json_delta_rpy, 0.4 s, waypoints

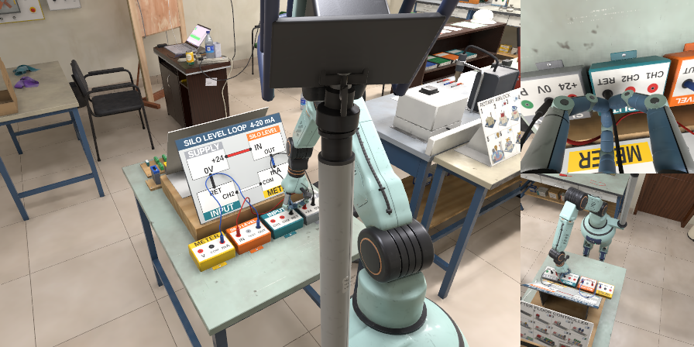R 486 -98 74, 3 6 -100, 60 80 7, 2, tips 0 -5 132, 10 5 132, -10 6 132. Base. Camera -372 534 907, 73 -42 -54, -52 -86 -2

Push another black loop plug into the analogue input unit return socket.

{"arm": {"position": {"x": 0.5, "y": -0.8, "z": -0.9}, "rotation": {"roll": 0.0, "pitch": 0.3, "yaw": 0.0}, "grip": 0.16, "thumb": {"thumb_x": 0.0, "thumb_y": -17.5, "thumb_z": 1.0}, "index": {"index_x": 9.9, "index_y": 6.6, "index_z": -0.1}, "middle": {"middle_x": -10.0, "middle_y": 5.6, "middle_z": -0.1}}, "base": {"forward": 0.0, "left": 0.2, "turn_left": 0.0}}
